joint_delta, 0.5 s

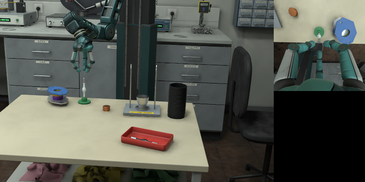R joints 7 19 97 43 -111 105, 477 23 175, 0 0 -100, -8 -100 0, 30, tips 0 -23 152, 20 12 153, -20 12 153. Torso joints 713. Base. Camera 1868 1031 602, -85 -44 -30, -46 89 3

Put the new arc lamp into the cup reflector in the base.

R502479419479575427499t500500500i500500500m500499500 B500500500
